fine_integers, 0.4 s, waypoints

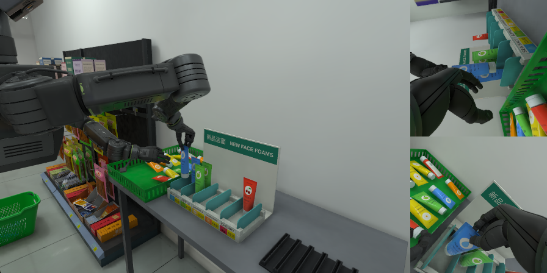R 563 -65 227, 2 0 -100, 100 0 2, 2, tips 13 31 105, 20 46 105, 5 45 106, -8 35 48, -18 35 43. L 523 34 146, 85 6 -52, -24 93 -28, 44, tips 13 -11 105, 20 -68 106, 5 -67 106, -9 -34 53, -19 -34 48. Base. Camera -7 -740 535, 69 67 -28, 70 -71 1
56258,-6531,22733,22089,22196,191,247,1319,3076,10475,2012,4649,10499,492,4519,10562,-822,3464,4813,-1832,3473,4328,52272,3439,14613,-4315,20787,-1599,4410,1285,-1077,10468,2022,-6763,10553,548,-6732,10564,-853,-3407,5330,-1858,-3358,4819,0,0,0

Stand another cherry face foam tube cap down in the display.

57145,-7663,19628,21972,22079,518,16,1478,4631,9874,1870,4045,10216,462,3693,10184,-822,3564,4714,-1780,3402,4380,53313,4292,13276,-8165,22102,-1612,4411,1281,-1099,10468,2020,-6804,10553,545,-6740,10562,-853,-3407,5530,-1758,-3358,4919,-1,2,0
